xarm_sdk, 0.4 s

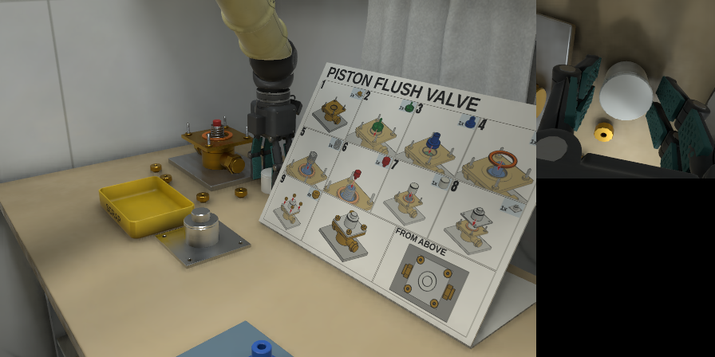R 891 72 33, -1 0 -100, 2 -100 0, 61. Camera 332 -757 437, 51 77 -38, 83 -55 0
arm.set_servo_cartesian([890.9, 71.9, 32.9, -179.9, 0.4, 1.1])
arm.set_gripper_position(459)

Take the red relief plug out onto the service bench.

arm.set_servo_cartesian([890.8, 74.9, 97.4, -179.8, 0.2, 1.1])
arm.set_gripper_position(395)
